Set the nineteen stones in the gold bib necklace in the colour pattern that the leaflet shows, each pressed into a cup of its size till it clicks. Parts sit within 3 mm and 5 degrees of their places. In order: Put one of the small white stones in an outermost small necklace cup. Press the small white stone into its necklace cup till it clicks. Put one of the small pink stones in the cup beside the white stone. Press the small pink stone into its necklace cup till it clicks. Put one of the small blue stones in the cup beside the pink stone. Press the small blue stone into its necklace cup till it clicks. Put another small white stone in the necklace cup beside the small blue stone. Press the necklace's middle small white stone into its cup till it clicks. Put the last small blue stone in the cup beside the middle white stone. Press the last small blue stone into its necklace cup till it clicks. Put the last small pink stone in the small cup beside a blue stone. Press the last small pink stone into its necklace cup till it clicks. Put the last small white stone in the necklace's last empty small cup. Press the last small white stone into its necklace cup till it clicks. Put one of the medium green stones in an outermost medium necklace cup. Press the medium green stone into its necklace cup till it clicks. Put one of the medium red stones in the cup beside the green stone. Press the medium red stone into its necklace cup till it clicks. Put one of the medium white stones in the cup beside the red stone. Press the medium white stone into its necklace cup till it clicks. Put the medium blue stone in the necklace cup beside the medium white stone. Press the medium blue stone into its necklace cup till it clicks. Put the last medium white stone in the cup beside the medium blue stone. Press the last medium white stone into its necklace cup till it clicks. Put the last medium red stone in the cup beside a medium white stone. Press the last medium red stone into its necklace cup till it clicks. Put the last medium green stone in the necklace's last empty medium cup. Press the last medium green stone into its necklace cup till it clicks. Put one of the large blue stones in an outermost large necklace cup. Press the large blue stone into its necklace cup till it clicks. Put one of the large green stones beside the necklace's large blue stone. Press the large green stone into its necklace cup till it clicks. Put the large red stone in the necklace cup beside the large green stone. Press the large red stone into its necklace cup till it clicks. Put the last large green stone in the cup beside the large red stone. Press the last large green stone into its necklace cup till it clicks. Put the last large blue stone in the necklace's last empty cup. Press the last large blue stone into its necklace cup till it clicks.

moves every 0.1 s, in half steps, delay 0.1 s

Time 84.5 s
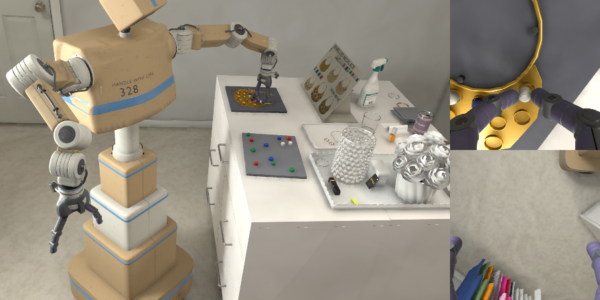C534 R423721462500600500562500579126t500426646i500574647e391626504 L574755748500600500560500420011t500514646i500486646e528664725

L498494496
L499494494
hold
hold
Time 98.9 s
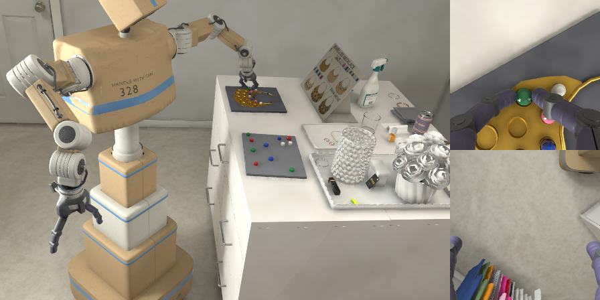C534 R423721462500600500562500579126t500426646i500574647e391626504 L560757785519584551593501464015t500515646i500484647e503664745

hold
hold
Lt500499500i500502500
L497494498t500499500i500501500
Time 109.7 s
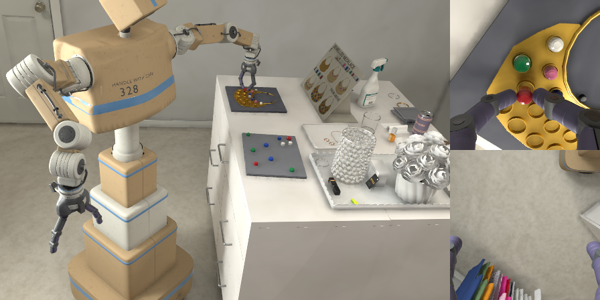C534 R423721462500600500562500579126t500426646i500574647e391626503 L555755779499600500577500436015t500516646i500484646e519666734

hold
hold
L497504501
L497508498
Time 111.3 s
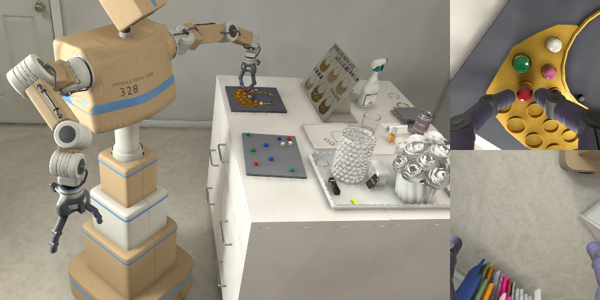C534 R423721462500600500562500579126t500426646i500574647e391626503 L556754779500600500577500436020t500518646i500482647e519665735

Lt500501500
Lt500501500
Lt500501500
hold
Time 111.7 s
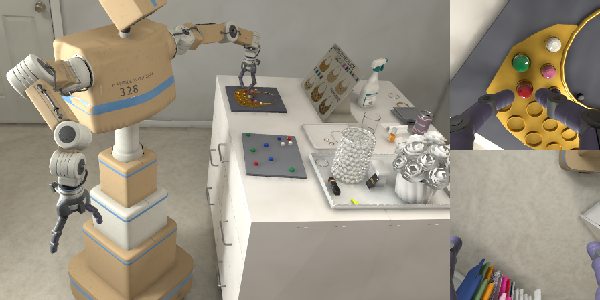C534 R423721462500600500562500579126t500426646i500574647e391626503 L556754779500600500577500436021t500519646i500481647e519665734

L497496498
hold
hold
hold
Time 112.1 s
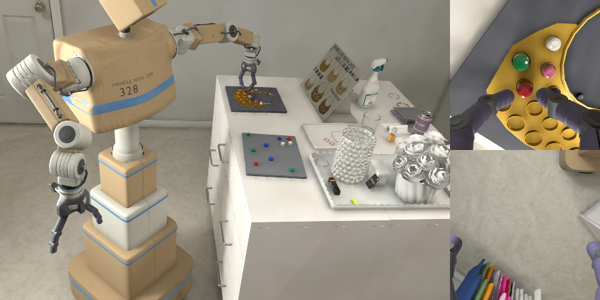C534 R423721462500600500562500579126t500426646i500574647e391626503 L556754779500600500577500436022t500519646i500481647e519665734

L496498499t500495500i500505500
L496500499
Lt500495500i500505500
L497500501t500495500i500505500
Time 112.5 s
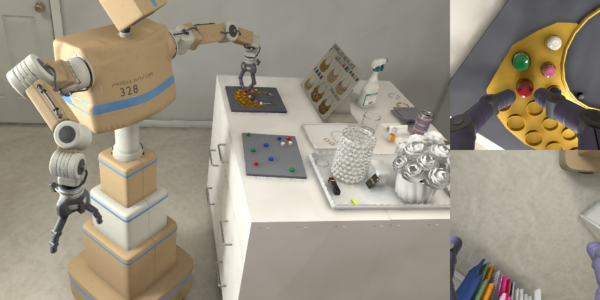C534 R423721462500600500562500579126t500426646i500574647e391626503 L555754779500600500577500436013t500515646i500485647e519665735

L497506501t500495500i500505500
L497512501t500495500i500505500
L496514499t500495500i500505500
L497514498t500499499i500503499
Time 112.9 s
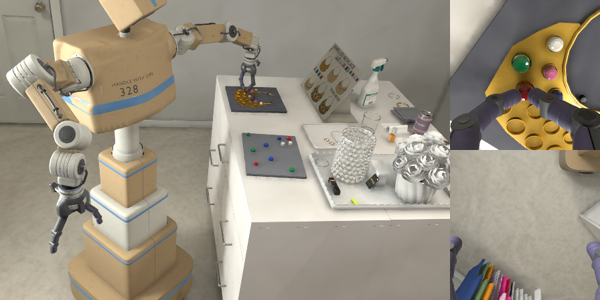C534 R423721461500600500562500579126t500426646i500574647e391626503 L555756779500600500577500436005t500511646i500489647e518665735

Lt500497499i500505498
L497512498
hold
hold
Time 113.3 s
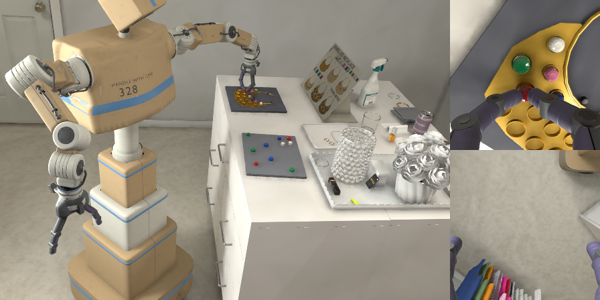C534 R423721461500600500562500579126t500426646i500574647e391626503 L555756779500600500577500436005t500511646i500490646e518665735

L498488499t500498500i500502500
L501470496t500500499i500501500
L508468474500504500500t500503500i500498500
L511478445500508500500t500511500i500490500
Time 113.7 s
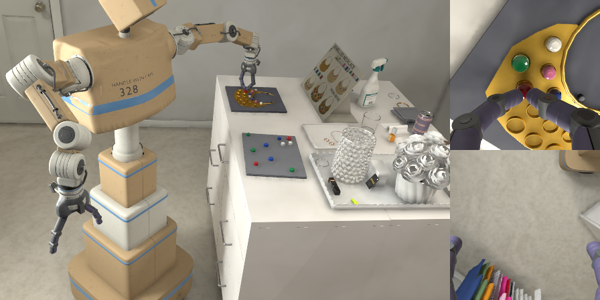C534 R423721462500600500562500579126t500426646i500574647e391626504 L557753778501600500576500435004t500511645i500490646e520665734

L515486416499514502500t500510501
L519490400499518502500i500492500
L524492396499520502500
L528492398499520502500
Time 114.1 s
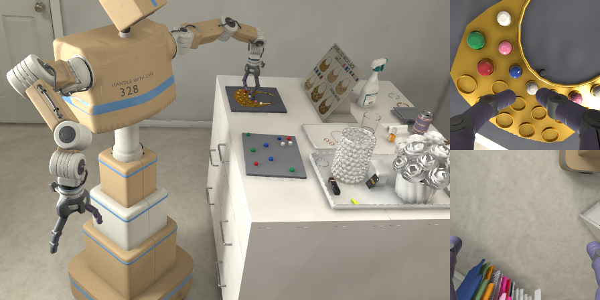C534 R423721462500600500562500579126t500426646i500574647e391626503 L562751759500600501568500427023t500520646i500481646e516660737

L530496395499520502500
L528498394500522500500
L527498395498522499500
L528496398497522501500
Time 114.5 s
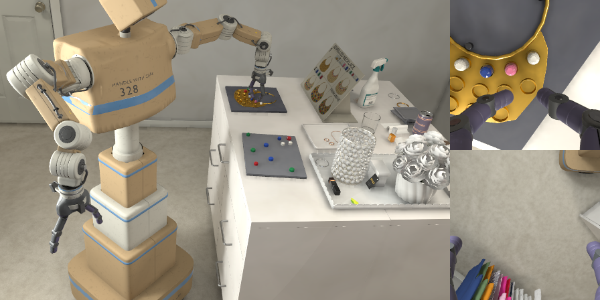C534 R423721462500600500562500579126t500426646i500574647e391626504 L568751739500600501557501418024t500520646i500480646e519660735

L528496398497524501500
L528496398500524500500
L528496398500524500500
L527498400500524500500
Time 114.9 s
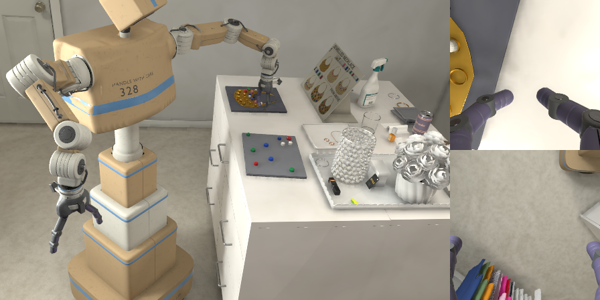C534 R423721462500600500562500579126t500426646i500574647e391626504 L575751717500600501542501409024t500520646i500480646e527662726

L526498397498524499500
L527496395498524499500
L527496395500524500500e546500420
L527498400500524500500e546490413
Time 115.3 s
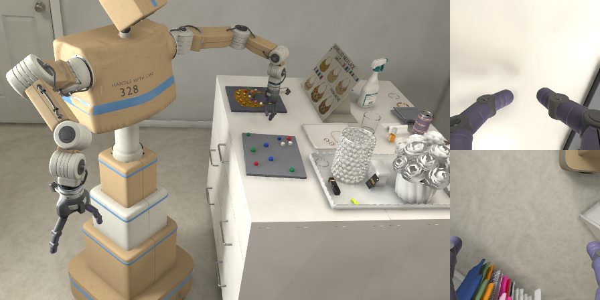C534 R423721462500600500562500579126t500426646i500574647e391626504 L582751692500600500523500403024t500520646i500480646e536663713

L529496399498522499500e541486407
L527496400498522499500e534488400
L528498398500522500500e528496384
L527502400500520500500
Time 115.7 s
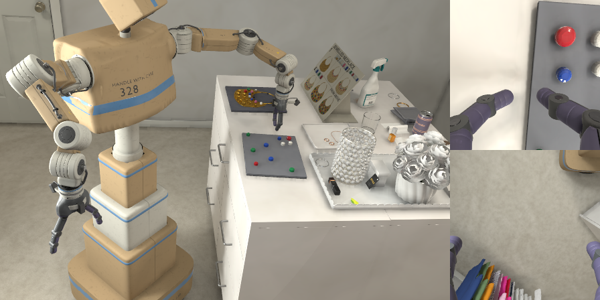C534 R423721461500600500562500579126t500426646i500574647e391626503 L588751674499600500509500400024t500520646i500480646e544661692

L525506416501516498500
L516508436499512497500
L506506466
hold
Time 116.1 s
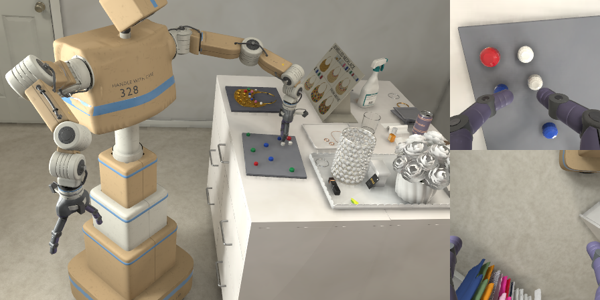C534 R423721461500600500562500579126t500426646i500574647e391626504 L593753656500600500498500400024t500520646i500480646e544664673

L496498502
hold
hold
L496498502500502500500
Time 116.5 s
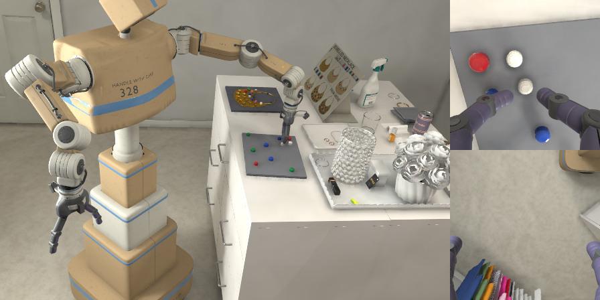C534 R423721461500600500562500579126t500426646i500574647e391626504 L593753656500600500498500400024t500520646i500480646e544664673

hold
L493504503
L493516503
L494522501
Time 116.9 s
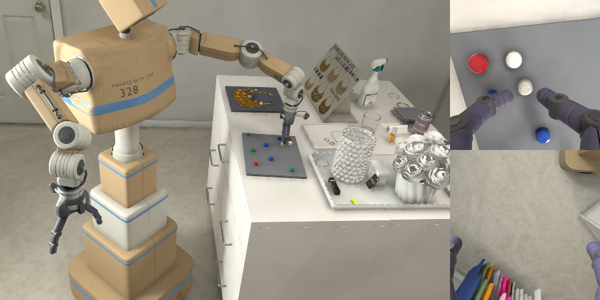C534 R423721461500600500562500579126t500426646i500574647e391626504 L593754656500600500497500400024t500520646i500480646e544666672

L494522501
L494514501
hold
hold
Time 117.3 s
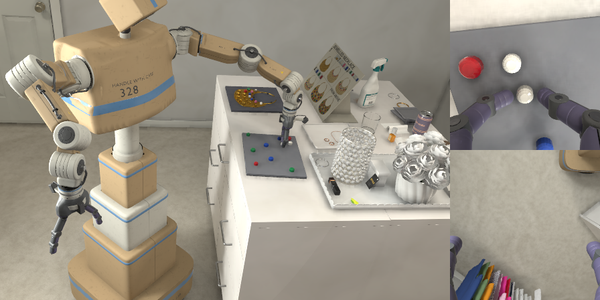C534 R423721461500600500562500579126t500426646i500574647e391626504 L593758656500600500497500400023t500520646i500480646e544668670

L495498504t500501500
hold
Lt500495500i500504500
Lt500496500
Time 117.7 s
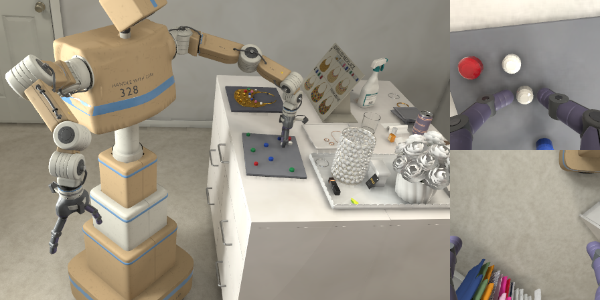C534 R423721461500600500562500579126t500426646i500574647e391626504 L593758656500600500497500400023t500520646i500481646e544668670

Lt500495500
Lt500496500i500504500
Lt500499500i500500501
Li500502499
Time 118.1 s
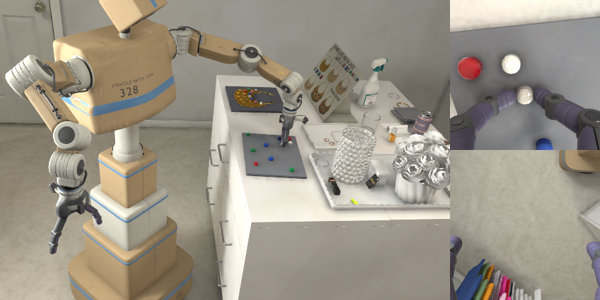C534 R423721461500600500562500579126t500426646i500574647e391626504 L593758656500600500497500400016t500516646i500484646e544668670

L494490506t500498499i500503499
L493472507
L488462521500498500500
L481464543500494500500
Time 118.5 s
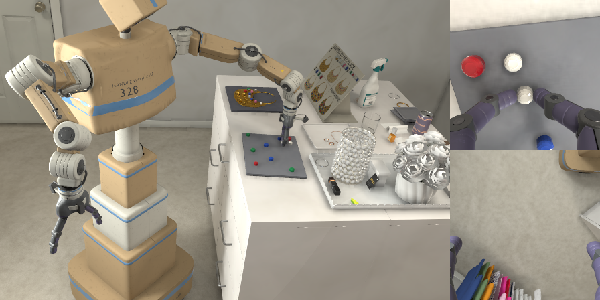C534 R423721461500600500562500579126t500426646i500574647e391626504 L593755657500600500497500400015t500516646i500484646e544664676

L473474566500490500500
L464482589500488500500
L462490602499486502500
L461494604499484502500
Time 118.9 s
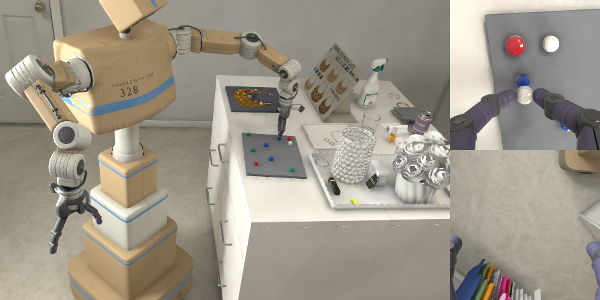C534 R423721461500600500562500579126t500426646i500574647e391626504 L587750672501600500505500400015t500516646i500484646e542661699

L462496602499482502500
L462498602500482500500
L461498604500482500500
L461496604500480500500
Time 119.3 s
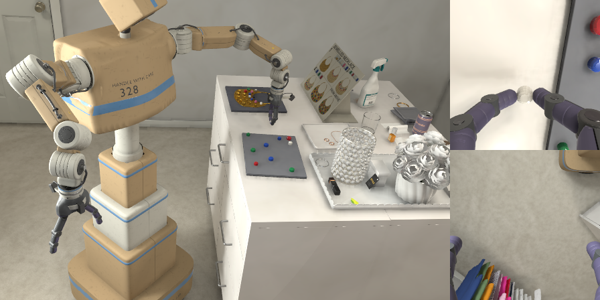C534 R423721461500600500562500579126t500426646i500574647e391626504 L580750694501600500518500402015t500516646i500484646e533660718

L461496604501480503500
L461498604501480503500
L461498604502480501500
L462496602500480500500
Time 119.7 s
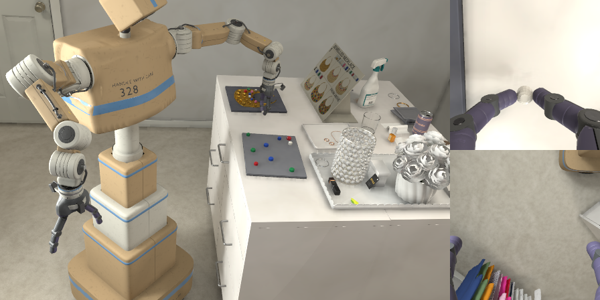C534 R423721462500600500562500579126t500426646i500574647e391626504 L572750716500600500532500405015t500516646i500484646e523661731

L462496602500480500500
L462498602500480500500
L461498604503480499500
L462496602503482499500
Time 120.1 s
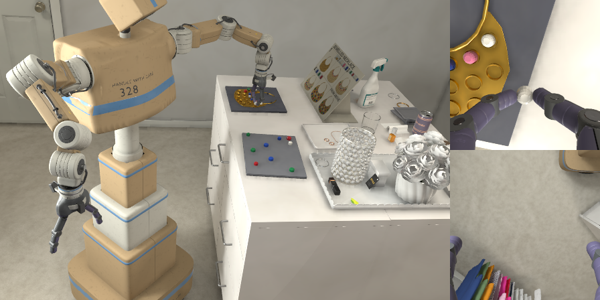C534 R423721462500600500562500579126t500426646i500574647e391627504 L564750738500600499546500411015t500516646i500484646e514661739

L462498602500484500500
L464498604500484500500
L467500596503486499500
L471504579503488499500
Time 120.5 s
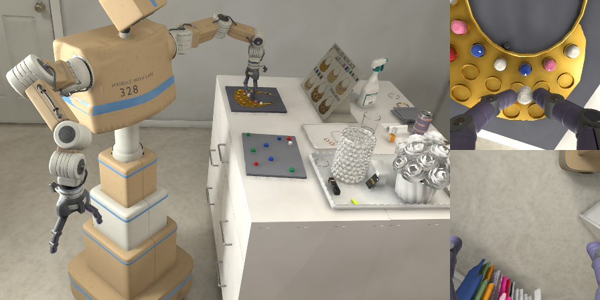C534 R423721462500600500562500579126t500426646i500574647e391627504 L556751762500600500557500418015t500516646i500484646e511660740

L476512556
L485520536500496500500
L492520519
L496510507501500498500
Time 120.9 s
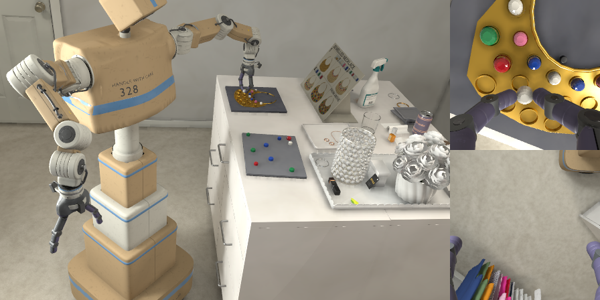C534 R423721462500600500562500579126t500426646i500574647e391627504 L553754771499600499560500420015t500516646i500484646e514662739

L496500502
hold
hold
L500502500
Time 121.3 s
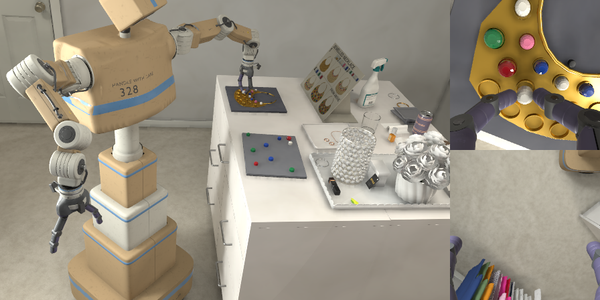C534 R423721462500600500562500579126t500426646i500574647e391627504 L553755771500600500560500420015t500516646i500484646e513662739

L501506498
L498508499
L498506499
L497502501
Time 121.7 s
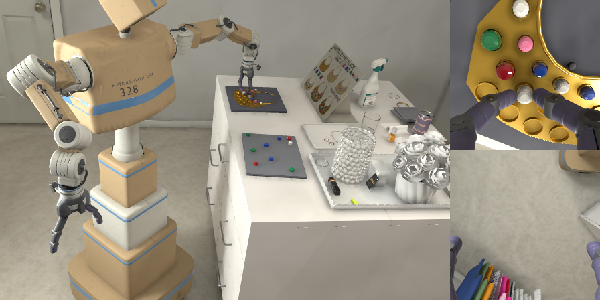C534 R423721462500600500562500579126t500426646i500574647e391627504 L553757771500600500560500420015t500516646i500484646e514663739

L497498501
hold
hold
Lt500499500i500501500
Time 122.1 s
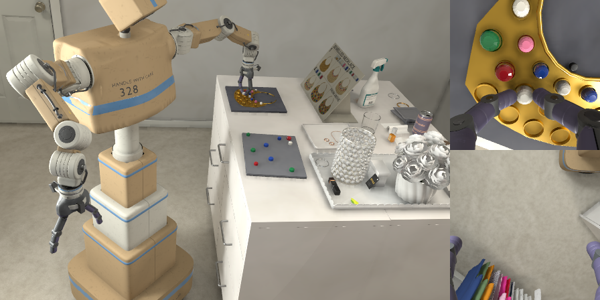C534 R423721462500600500562500579126t500426646i500574647e391627504 L553757771500600500560500420015t500516646i500484646e514663739

L497492501t500501500i500501500
L497482501t500502500i500498500
L497474501t500503500i500498500
L497480498
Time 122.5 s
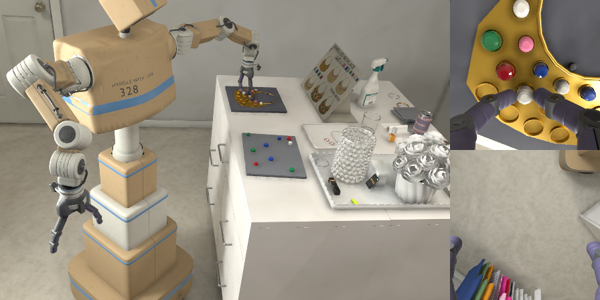C534 R423721462500600500562500579126t500426646i500574647e391627504 L553755772500600500560500420018t500518646i500483646e514662739

L497490498
Li500499500
hold
Lt500495500i500505500
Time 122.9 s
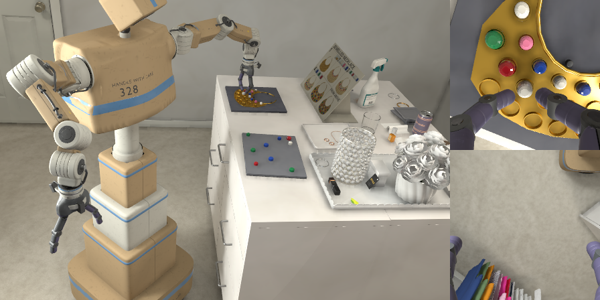C534 R423721462500600500562500579126t500426646i500574647e391627504 L553754771500600500560500420021t500519646i500482647e513662739

L497498498
L497500498t500495500
L496500499t500495500i500505500
L497502501t500495500i500505500
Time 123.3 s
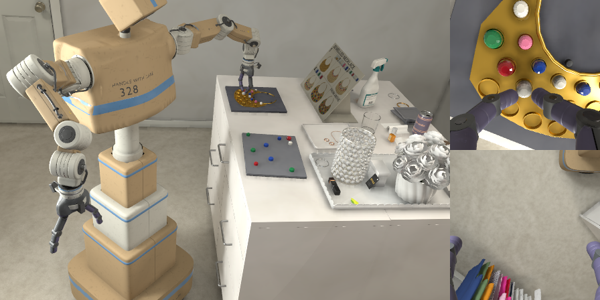C534 R423721462500600500562500579126t500426646i500574647e391627504 L553754771500600500560500420010t500513646i500487647e513662739

L497506501t500495500i500505500
L498512499t500495500i500505500
L497514498t500499500i500501500
L496516499t500498499i500506498
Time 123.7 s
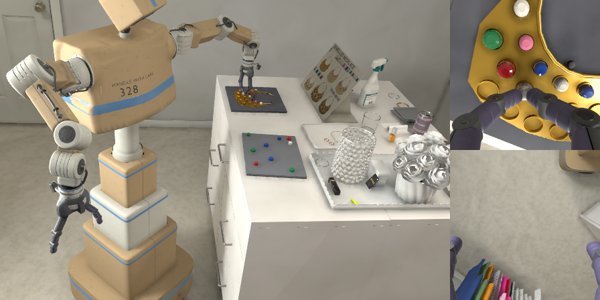C534 R423721461500600500562500579126t500426646i500574647e391627504 L553756771500600500560500420003t500509646i500489647e514662739

hold
hold
Lt500497499
L498512499
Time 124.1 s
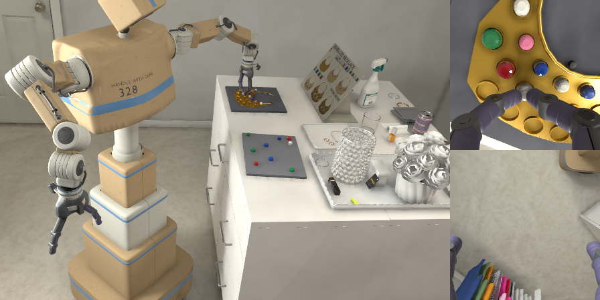C534 R423721461500600500562500579126t500426646i500574647e391627504 L553756771500600500560500420004t500509645i500489646e514662739

L498508499t500498500i500504499
L498490499t500499500i500502500
L501472496t500501500i500499500
L506468473500504500500t500504500i500497500
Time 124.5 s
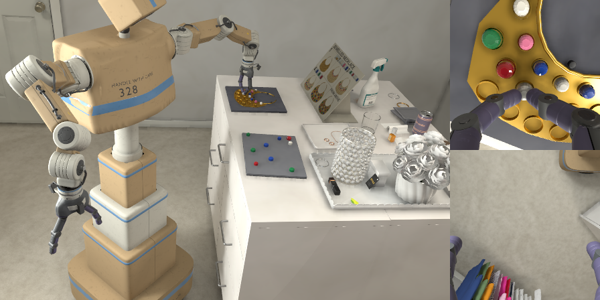C534 R423721462500600500562500579126t500426646i500574647e391627504 L553755771500600500560500420003t500509645i500490647e513661739

L512474446500506500500t500511500i500490500
L523484419500510500500t500510501
L533490401500512500500
L535494394499514502500
